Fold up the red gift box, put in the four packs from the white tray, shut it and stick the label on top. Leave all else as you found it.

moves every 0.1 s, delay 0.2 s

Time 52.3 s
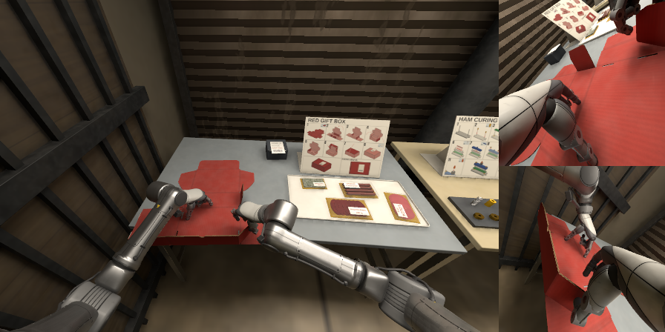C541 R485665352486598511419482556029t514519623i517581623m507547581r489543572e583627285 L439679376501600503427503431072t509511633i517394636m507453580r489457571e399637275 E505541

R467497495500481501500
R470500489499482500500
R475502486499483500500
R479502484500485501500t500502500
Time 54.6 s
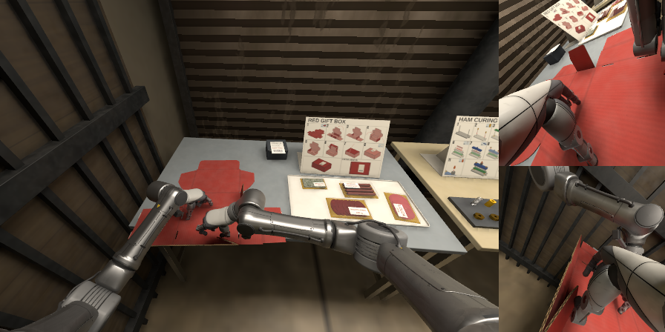C541 R459667339482598501402482506028t515520622i517581623m507547581r489543572e572614303 L439679376501600503427503432071t509510633i516394636m507453580r489457571e399637276 E505541

R514465507500506499500t497485509i500508508
R526480514499512498500t497485507i500509509
R536494519498516497500t498492503i500510505
R540501521498518497500t499495501i500510502
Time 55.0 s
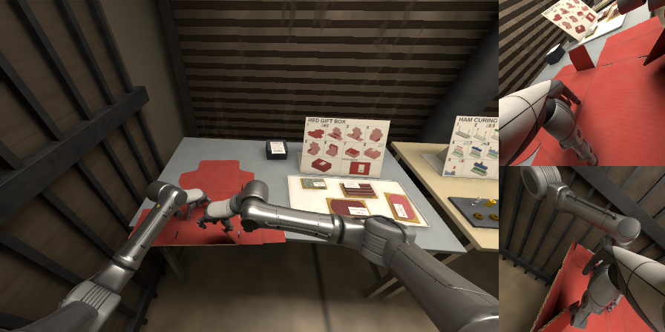C541 R465655342483599503403483515050t511503632i516592633m507547581r489543572e578611304 L439679376501600503427502432071t509510633i516394636m507453580r489457571e400637276 E505541

R542504522498519496500t499497500i500510500
R542505522498520496500t499493500i500509500
R541504523498520496500t499491499i500509499 Lt504473504
R541504522498519496500i500506499
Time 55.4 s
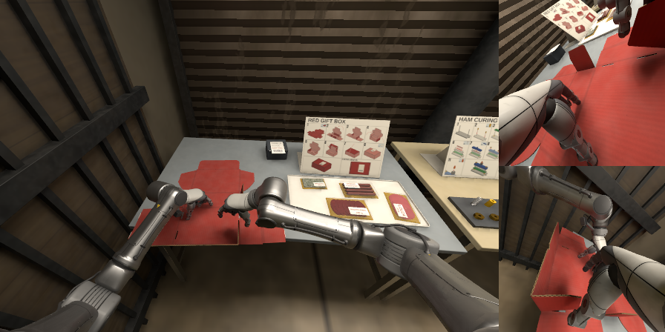C541 R483656351489599503410489542064t510497634i516606635m507547581r489543572e587614298 L439679376501600503427503432071t509510633i516394636m507453580r489457571e399637276 E505541

R542504522498519496500
R541504522498519496500t500499500 Li504508502
R537506520498517496500
R530507517499514497500
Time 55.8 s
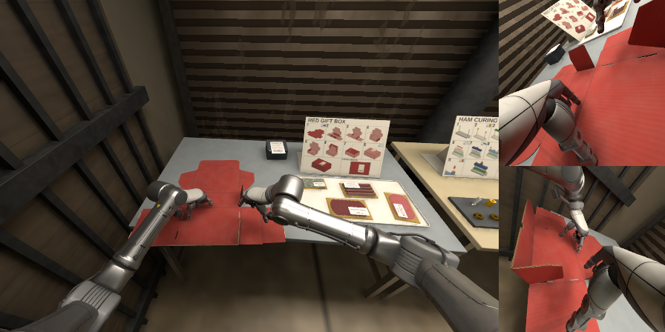C541 R500657360495600502425495566073t509490633i516612634m507547581r489543572e593615292 L439679376501600503427502432071t509511633i516394636m507453580r489457571e399637276 E505541

R520511512500510498500
R510515506500505498500 Li504508502
R503517502 Lt504472505
R500517501
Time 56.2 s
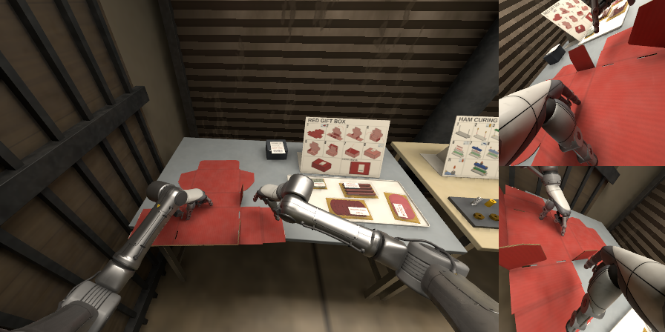C541 R510662365498600501435498576073t509490633i516612634m507547581r489543572e595617290 L439679376501600503427502432071t509510633i516394636m507453580r489457571e399637276 E505541

R500517501
R500517501
R500517501
R500517500
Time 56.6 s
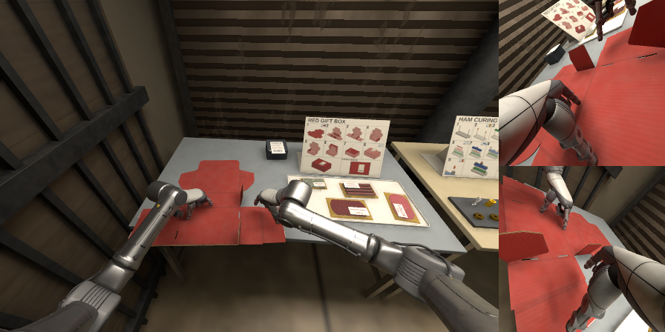C541 R510669365499600501435498576073t509490633i516612634m507547581r489543572e593620288 L439679376501600503427502432070t509510633i516394636m507453580r489457571e399637276 E505541

R500518500
R500518500 Lt504473504
R500517501
R500516501 Lt504474504
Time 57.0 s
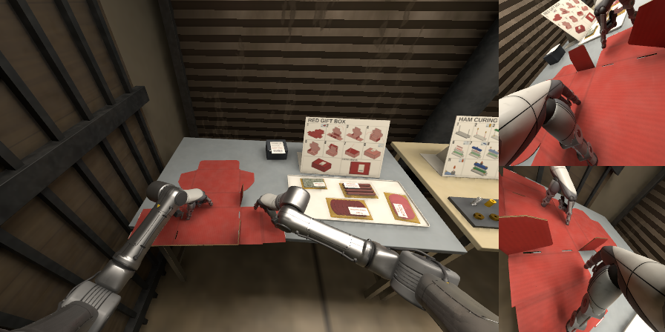C541 R510676365499600501435498576073t509490633i516612634m507547581r489543572e591622286 L439679376501600503427502432070t509510633i516394636m507453580r489457571e399637276 E505541

R500512501
R501508500
R502508500
Rt500502501
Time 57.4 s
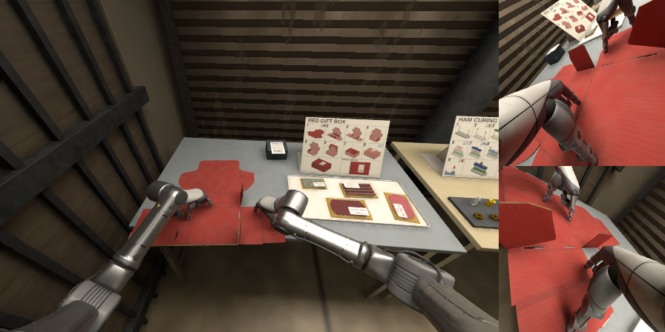C541 R509679365500600501435499576075t509488632i516612634m507547581r489543572e590623286 L439679376500600503427502432071t509510633i516394636m507453580r489457571e399637276 E505541

Rt501503501i501500500
hold
hold
L504516497
Rt501503501 L504512497
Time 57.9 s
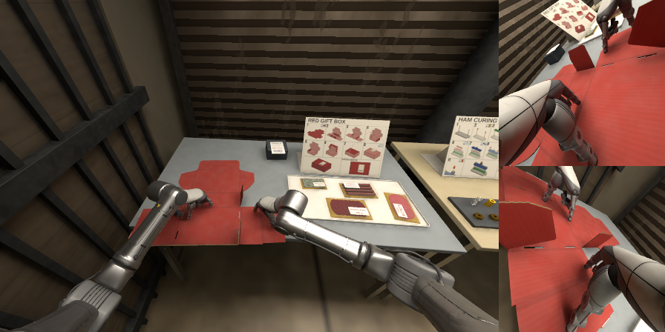C541 R510679365500600501435499576075t509489632i516613634m507547581r489543572e590623286 L439679376500600503427502432071t509510633i516394636m507453580r489457571e399637276 E505541

R502508494500502501500i501499500 L506511497498503499500
R502508485500505501500 L510510496498506499500
R502508476500507501500t501503501 L513511495499508499500t503478504
R501508472500507501500i501497501 L513511494499508499500
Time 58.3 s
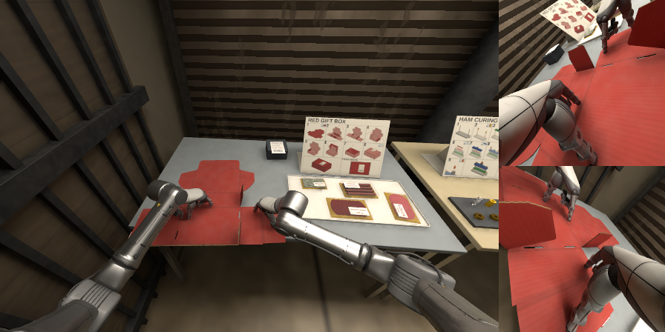C541 R510679363500600501438499578075t509489632i516613633m507547581r489543572e590625283 L440678375500600502425501434065t509506634i516396636m507453580r489457571e399636276 E505541

R500508477500506501500i501496502 L510512495499507499500t503482503i504504501
R499508486500505501500t501504501i502494502 L506512497499506500500t502485503
R499508495t501505501i502492502 L501512498t502486502i504502500
R499508502i502492502 L497512499t502488502i504501500
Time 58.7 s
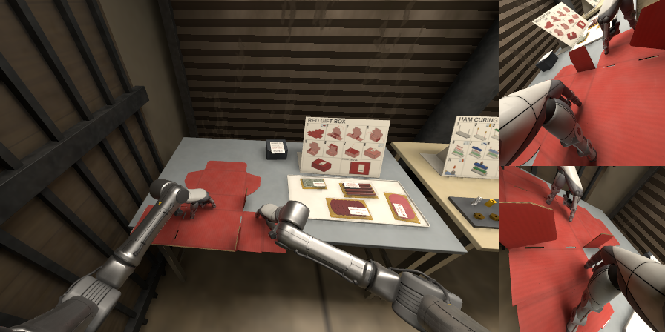C541 R510679355500600502444498583075t509488632i516612634m507547581r489543572e590630276 L443678375501600502420502441061t510503635i517398637m507453580r489457571e398635278 E505541

R499508503499501501500i502491503 L496512499t502490502i503501501
Rt500503501i501491502 L496512499t501492501i501503501
Rt500501501i501490503 Lt501495501i501503501
Rt500499500i501490502 Lt500498500i500503500
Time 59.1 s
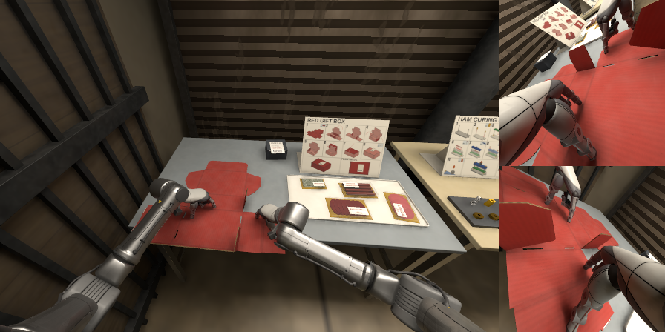C541 R509679356498600503445497583074t509487631i517609635m507547581r489543572e589630276 L441678375500600501419501441060t510500636i519396637m507453580r489457571e397635279 E505541

R500508500i501490502 Lt500499500i500502500
Lt500501500
Lt500502499i499502500
Ri500491502 Lt500503499
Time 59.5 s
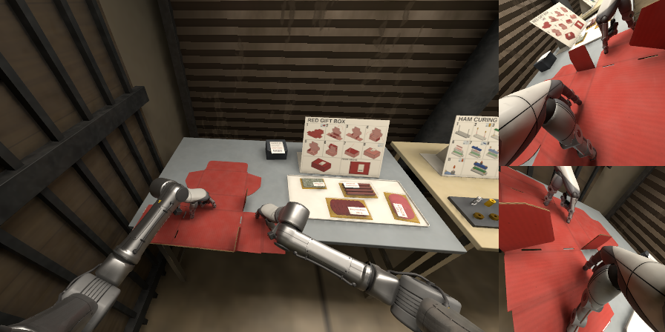C541 R509679357498600503445496583076t508484630i517607636m507547581r489543572e589630276 L442678375500600501419501441061t510502635i519396636m507453580r489457571e397635279 E505541

Lt499505499i498502501
Lt499506499i498503501
Lt499506498
Lt499507498i498501500
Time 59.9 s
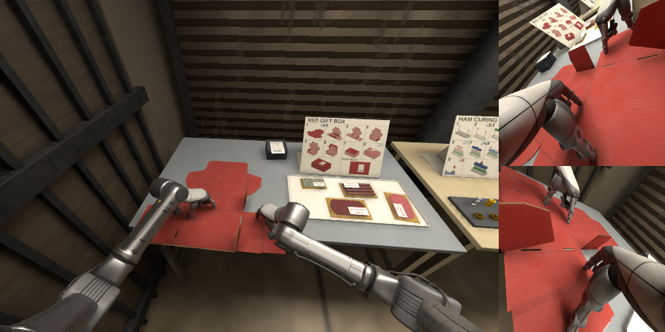C541 R509679357498600503445496583076t508484630i517606636m507547581r489543572e590630276 L442678375501600501419501442063t510504635i518397637m507453580r489457571e397634279 E505541

Lt499507498
Lt499507498i498499499
Ri500492501 Lt499506498i497499499
Lt499506498i497498499
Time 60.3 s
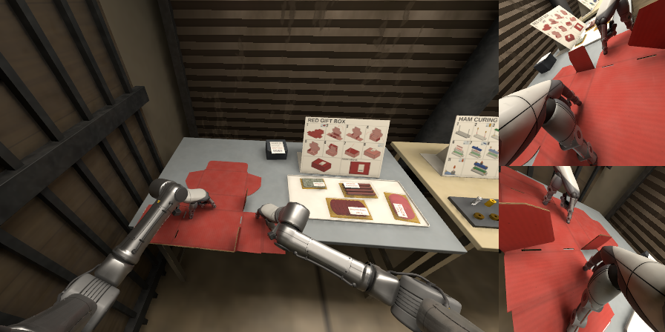C541 R509679357498600504445496583076t508484630i517606636m507547581r489543572e590630276 L442678375502600502418502442067t509508634i518397637m507453580r489457571e397634279 E505541

Lt499507498
Li498498499
R501505499t501506503i500492502e501497504 Lt499506498
R501493499t502511504i500493501e504494506 L498511499
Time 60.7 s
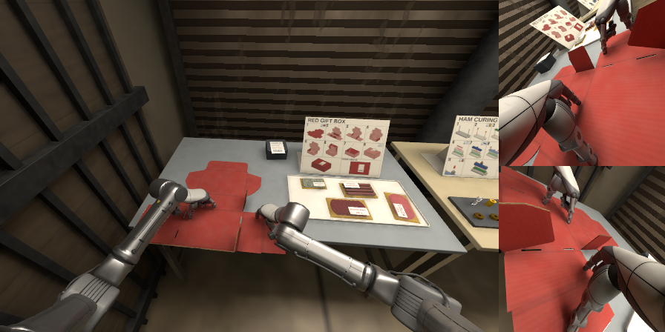C541 R509679357498600504445496583077t508484630i516606635m507547581r489543572e590630276 L442679375502600502418502443071t509510633i516395636m507453580r489457571e397635279 E505541

R501481498498500499500t502514504i500490500e507492507 L497512499i498500500
R502477496501499501500t502513502i500492499 L497513498i498500500
R504481492503497503500i500493496 L497514498t499503499i498500500
R505489489505495505500i500492493 Li499501500
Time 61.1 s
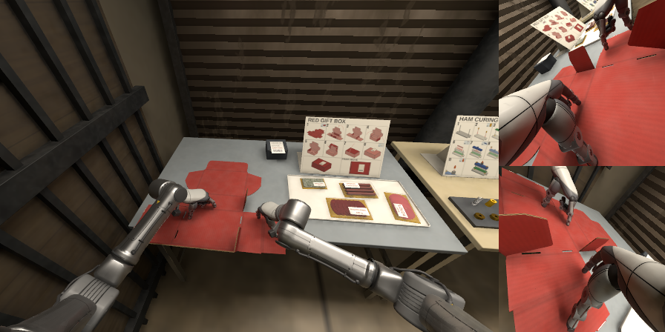C541 R510673355498600503444496583057t510498635i516596636m507547581r489543572e593628276 L442679375502600502418503443071t509512633i516396636m507453580r489457571e397635278 E505541

R507495487506494506500t501503499i500492491
R508497486506494507500t501506499i500494493 Lt500502499
R508497486507494507500t502509496i500496495
R507497487507494507500t502510492i500496497 Lt500501499i499502500
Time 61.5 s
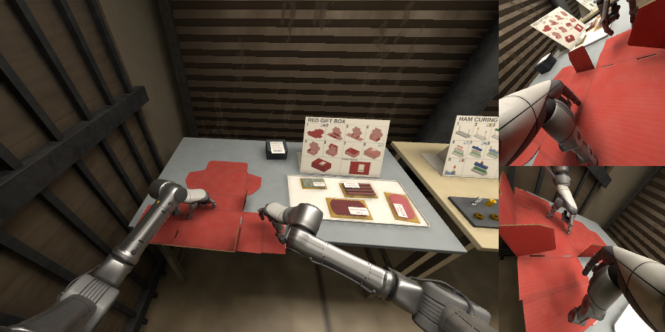C541 R512669350489599511439484577045t511505634i517585626m507547581r489543572e600628269 L442679375502600502418503443072t509512632i516396636m507453580r489457571e397635278 E505541

R507497487507494507500t503510490
R507498486506494507500t502507495i500500499
R508498486506494507500t500511500i501489497m500500498r500500498 Lt501497501i499504501
R507498486506494507500t500498501i500500501m500500499r500500499 Lt501495502i499505502
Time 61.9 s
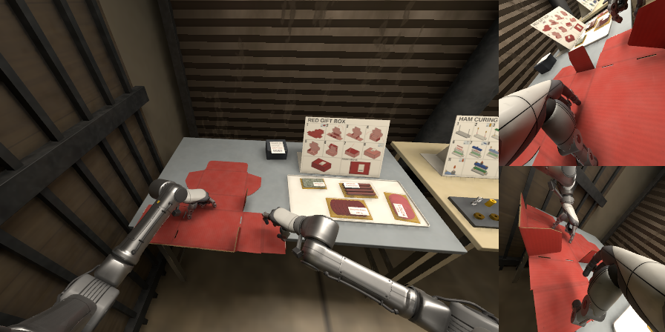C541 R515667344477595520435470569030t514518624i517581623m507547581r489543572e608627259 L442679375502600502418503443073t508513631i516395636m507453580r489457571e397635278 E505541

R507497487507494508500t500499497 Lt501493502
R507498487507494507500t500499496i499505501m500500501r500500501 Li499505501
R507498487507494507500 Li499503500
R507498487506494507500 Li499502499
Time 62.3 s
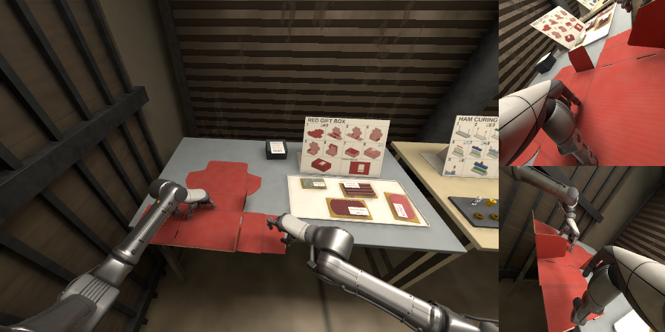C541 R518666339466590527433456560028t515519623i517581624m507547580r489543571e615624251 L442679375502600502418503443071t509512632i516396637m507453580r489457571e397635279 E505541

R507499487506494507500 Li499501499
R507502488506495506500 Li499501500
R506508489505495505500 Li499503501
R505519491503496504500 Li499504501
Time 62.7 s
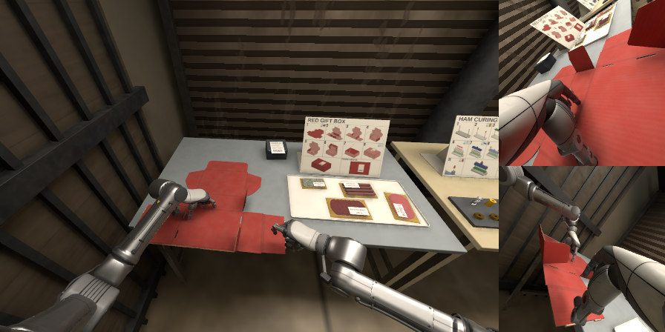C541 R521665333455583532433444549027t515520622i517581623m507547580r489543572e621620245 L442679375501600502418502443072t509511632i517394635m507453580r489457571e397634279 E505541

R505529495502498503500 Li499505501
R503537497
R499536500 Li499506501
R490524506
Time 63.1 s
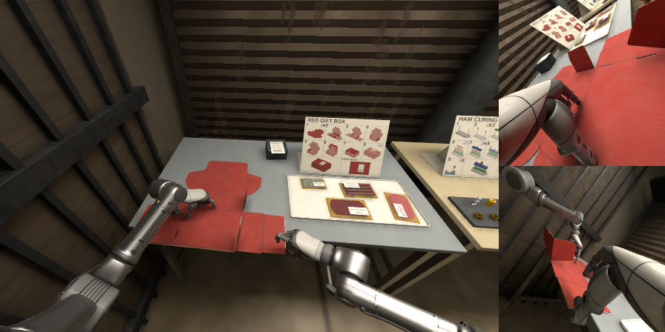C541 R524676330450580534434440545027t515520622i517581623m507547580r489543572e620621244 L442679375502600502418502443072t509511632i517395636m507453580r489457571e397635279 E505541

R483509511 Li499507501
R481496513
R483486513500500499500
R487472510500500499500
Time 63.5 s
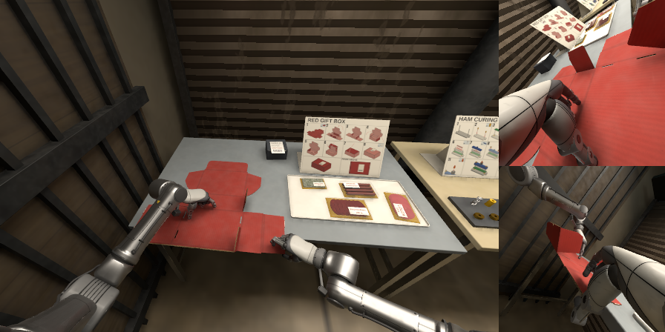C541 R518681334450580533434440545027t515520622i517581623m507547580r489543572e615625248 L442679375502600502418503443072t509512632i517395636m507453580r489457571e397635279 E505541

R490460507499501498500
R487455507498502497500
R483457508497502496500t501503500
R478459509497502495500
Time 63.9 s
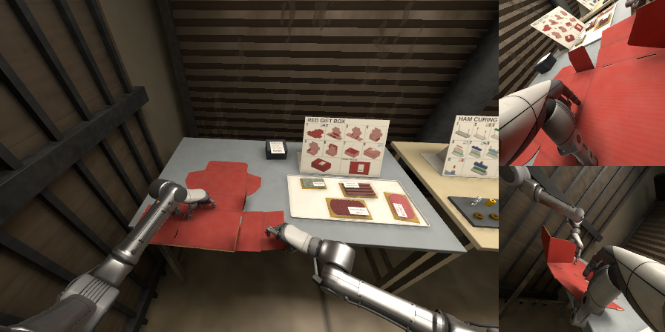C541 R513667337452582533433442547029t514518622i517581623m507547580r489543572e615624251 L441679375502600502418503443072t509512632i516395636m507453580r489457571e397635279 E505541

R473461509497503495500t500503500
R468466507496503495500
R464469507496502496500
R461474507497502496500
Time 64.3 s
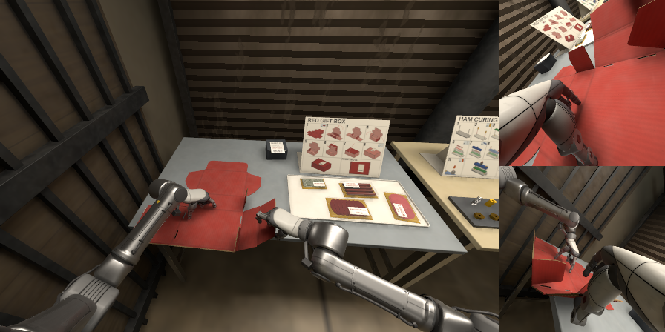C541 R503651340460586530431450552028t515520622i517581623m507547580r489543572e609626259 L442679375502600502418503443072t509512632i516395636m507453580r489457571e397635279 E505541

R458479506497502495500t500502500
R455485506497502495500
R458489505497502496500 Li500507502
R474495503
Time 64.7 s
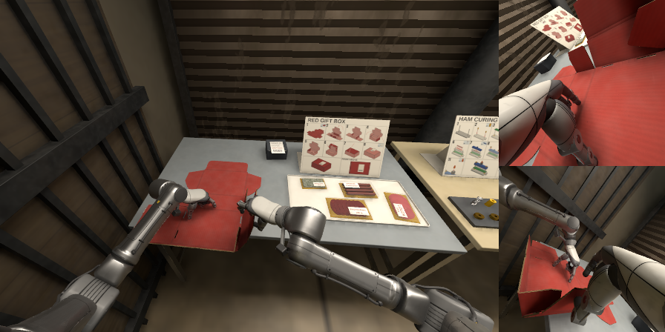C541 R487642343466590527430457556027t515520622i517581623m507547580r489543572e594630272 L442679375502600502418503443072t509512632i516395636m507453580r489457571e397635278 E505541

R491498501
Li499507501
Li499506501
hold
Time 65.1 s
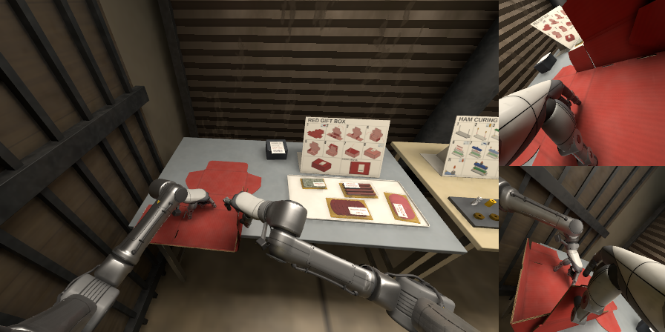C541 R480640343468591526429459558027t515521622i517581623m507547580r489543572e587631276 L442679375502600502418503442072t509512632i517395636m507453580r489457571e397635278 E505541

hold
R498501501 Li499505500
R497501500
Li499504500
Li499505501
Rt500500501 Li499507502
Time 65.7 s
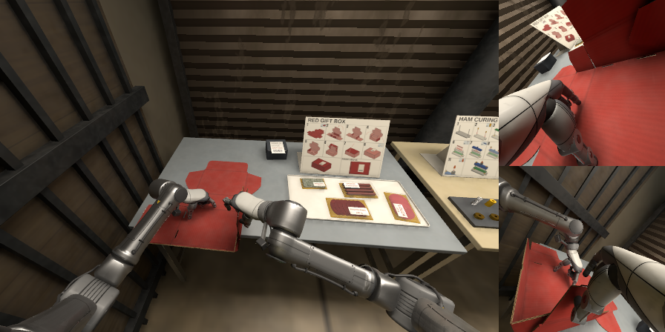C541 R480641343468591526429459558027t515521622i517581623m507547580r489543572e587631276 L442679375502600502418503442072t509512632i517395635m507453580r489457571e397635278 E505541

Li499508502
hold
Rt500500499
Li499507501
hold
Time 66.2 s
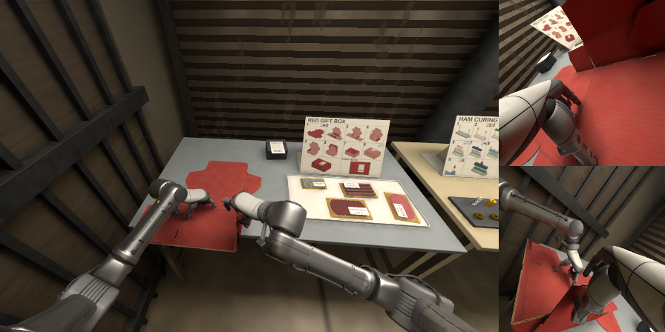C541 R480640343468591526429459558027t515521623i517581623m507547580r489543572e587631276 L442679375502600502418503442072t509512632i517395636m507453580r489457571e397635278 E505541

hold
R499500501
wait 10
Rt500502500
hold
hold
R505484502498498498500
R510470504496496495500
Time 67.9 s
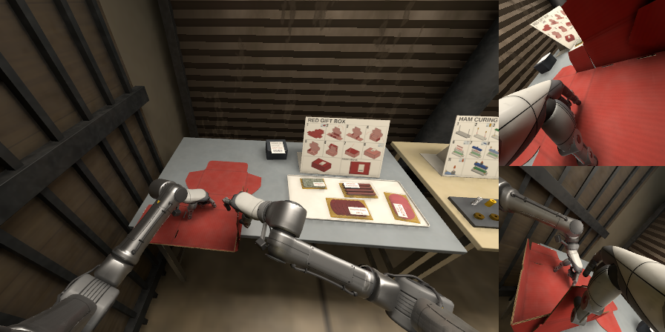C541 R480640343468591526429459558027t515520622i517581623m507547580r489543572e587631276 L442679375502600502418503442072t509512632i517395636m507453580r489457571e397635278 E505541

R508476509494494492500
R502492513493493489500
R498505516492492486500t500499500
R496511518491492485500
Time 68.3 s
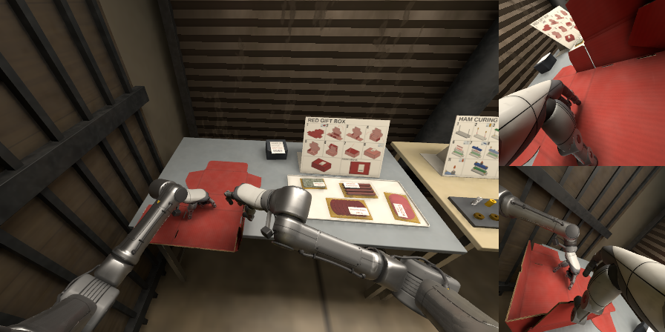C541 R483632345474595519423468555026t515521622i517581623m507547580r489543572e591618290 L442679375502600502418503443072t509512632i517395636m507453580r489457571e397635278 E505541

R495513519491492485500
R495512517492493487500
R497508510495496492500
R499503504498498497500
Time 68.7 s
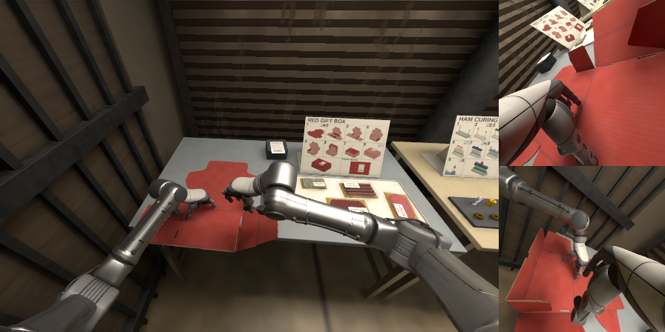C541 R483637352494600505412492548027t515520622i517581623m507547580r489543572e586604305 L442679375502600502418503442072t509512632i517395636m507453580r489457571e397635278 E505541

Li498507501
hold
hold
hold
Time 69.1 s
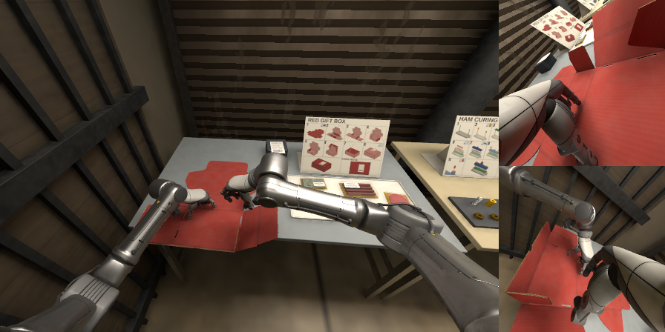C541 R482638353499600501411498545027t515520622i517581623m507547580r489543572e585602307 L442679375502600502418503443072t509512632i516395636m507453580r489457571e397635278 E505541

Ri500501501
Rt499497503i500505505m500500505r500500501
Rt497489510i502515511m499503524r500498516
Rt495478511i505524510m498527545r499512543 Li499507501
Rt495475506i505521505m499554546r498545556
Ri506514500m501552526r499571538
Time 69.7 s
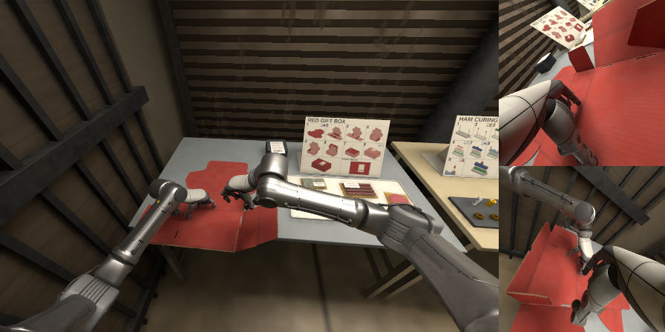C541 R483638353498600501411498545051t512508632i518599635m505553609r489542593e585602307 L442679375502600502418503443072t509512632i516395636m507453580r489457571e397635278 E505541

Rm502532507r501549514
Rt500497499m501518500r501521499
Rr501509498
Rt500499500r500507499
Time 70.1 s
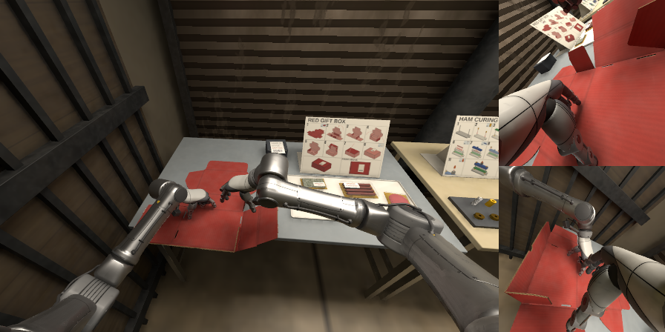C541 R483638353498600501411498545102t509491633i524612635m506607635r488606632e585602307 L442679375502600502418503443072t509512632i516395636m507453580r489457571e397635278 E505541

hold
R496502502 L496513499t501490503
R479511507 L491505502t502488502i500505500
R462521513 L484495505t502486502i500508500e497495505
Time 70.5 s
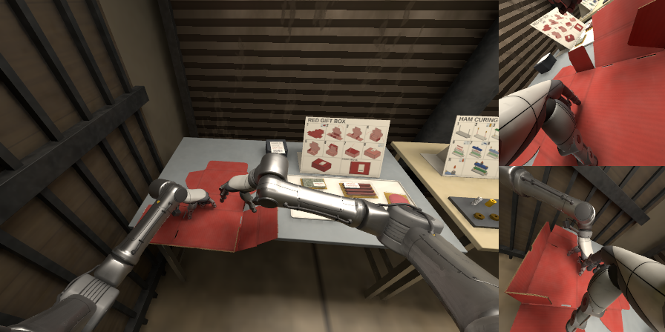C541 R482639353498600501411498545104t509490633i524612635m506613635r489613631e584603307 L442679375502600502418503443072t509511632i516395636m507453580r489457571e397634278 E505541

R454526514 L476479511t502486501i500511500e491489510
R457527512 L471464514500500499500t502489498i500510496e484483515
R467531506 L470463514501499498500t502490495i500509493
R476536503 L472471514501498497500t503490492i500509490
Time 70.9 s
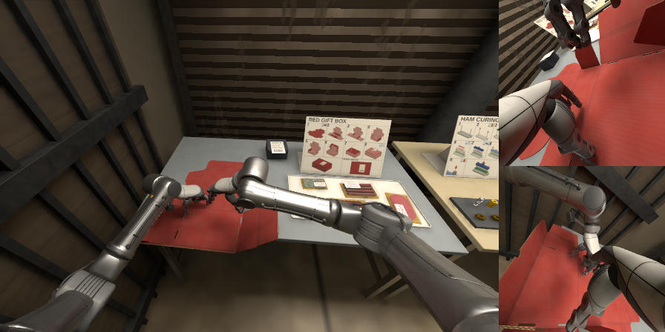C541 R466649358499600500411499545104t509490633i524612635m506613635r489613631e569606308 L433671377501600501418502442048t511494634i516407635m507453580r489457571e394630279 E505541

R485541502 L474483516501498495500t503491490i500506493
R490543502 L473490518502498494500t501496495i500504495
R492544501e482513491 L472493518502497494500t501498497i500503498
R493541499e483511491 L472493517503497494500t500498499
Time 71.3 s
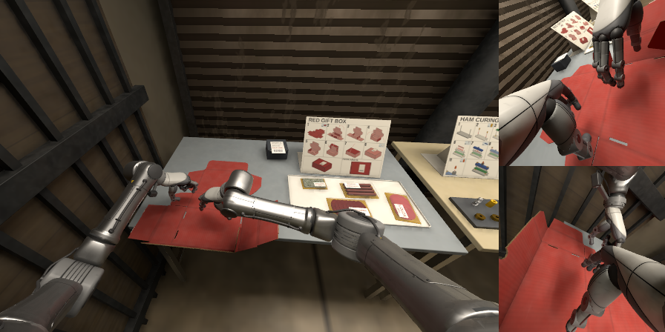C541 R458666360499600501411499545104t509490633i524612635m506613635r489613631e558612305 L421663385508600503420508440032t514482623i517417624m507453580r489457571e388625285 E505541

R496531498 L473492517503497494500
R500520498 L473492516502497494500t500498502i501505499
R501514498 L473492517502497494500t500488500i502514496m500500497r500500497
R502516498 L475497516502497494500t500501500i500499500m500501500r499500500
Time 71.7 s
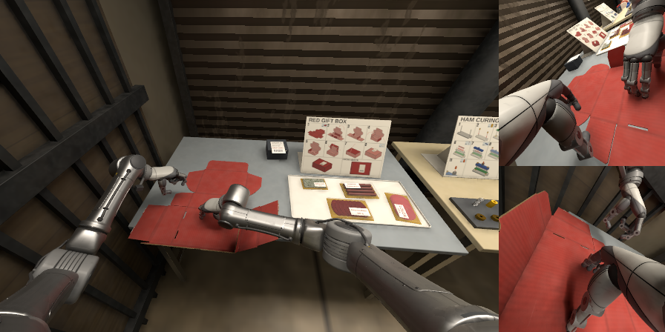C541 R456679360498600502411497545104t509490633i524612635m506612634r489613631e553616302 L410660393518598507424518437028t514481623i517420623m507453580r489457571e386619290 E505541

R502517499 L483513511502498496500t500502498m500500501r500500501
Rm501502502 L494530504501499498500
Rm501503502 L501540498
Rt501504501m501504502 L503540496
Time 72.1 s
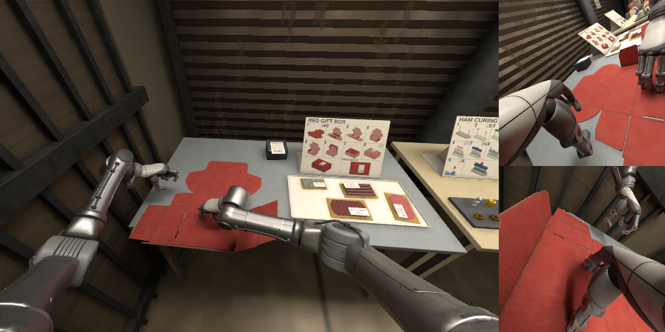C541 R455679362497600503411496545104t508487632i524612635m506610634r489613631e552616303 L402665399524597509428524436027t515479622i517420623m507453580r489457571e387616296 E505541

Rt501505502m501505503 L503531496
Rt501506502m501506503 L504520497
Rt501507502 L507511498
Rt501507502m501507502 L509506498
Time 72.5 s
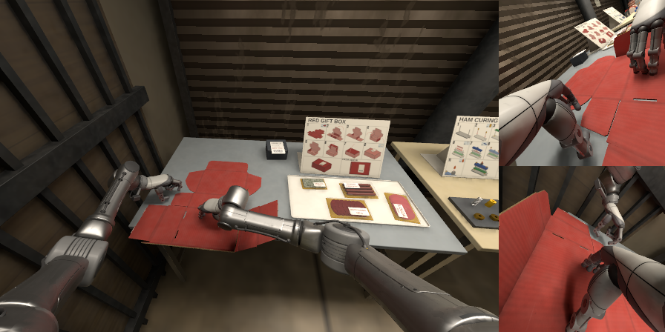C541 R455679362497600503411496545104t508487632i524612635m506610635r489613631e552617303 L404678397524597509428525436028t515479622i517419623m507453580r489457571e391619296 E505541

R504517498t501507502m501508501 L510502499
Rt501508502 L509499499
L506494500
Rt501508502m500508500 L503491501
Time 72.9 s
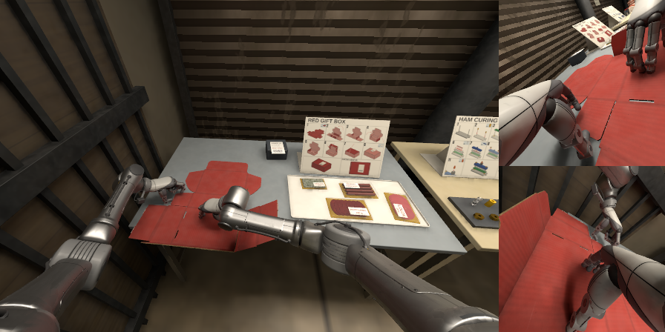C541 R455679362497600503411496546104t508488632i524612635m507611636r489613631e552617303 L407679397524597510428524435028t515479622i517419623m507453580r489457571e392621295 E505541

Rm500509500 L502488503
Rt501509502 L503485503
L504483504
Rm500509500 L504484503
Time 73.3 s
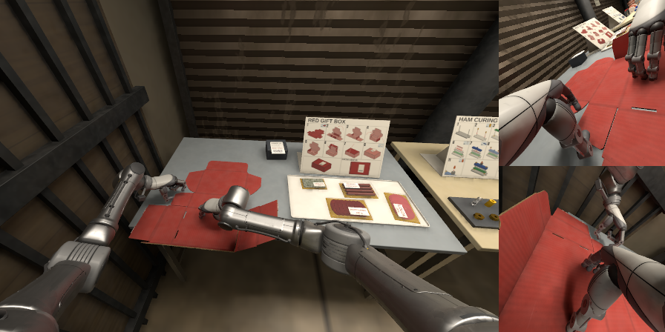C541 R455679362497600503411496546104t509488632i524612635m507611635r489613631e552616303 L408674397524597510428524435028t515479622i517419623m507453580r489457571e391621294 E505541

Rt501510502 L495491503
Rm500509500 L485500502
Rt501508502m500509500 L484510501
Rt501507501 L489518498
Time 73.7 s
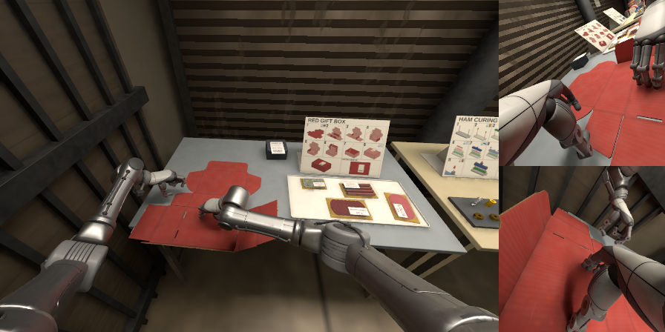C541 R455679362498600503411496546104t509489632i524612635m507612635r489613631e552616304 L406670398524597510428524435028t515479622i517419623m507453580r489457572e389619295 E505541

Rt501506501 L495521497
Rm500510500 L500519498
Rt501505501 L506513499
L510506499
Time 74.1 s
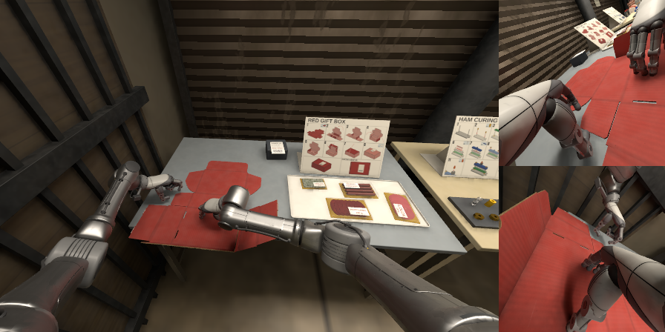C541 R455679362498600503411497546104t509489632i524612635m507613635r489613631e552616304 L404678397524597509428524435028t515479622i517419623m507453580r489457572e390619296 E505541

Rm499509501 L512502499
L512499499
R502517499498500499500 L509495500
Rm499510500 L505490501
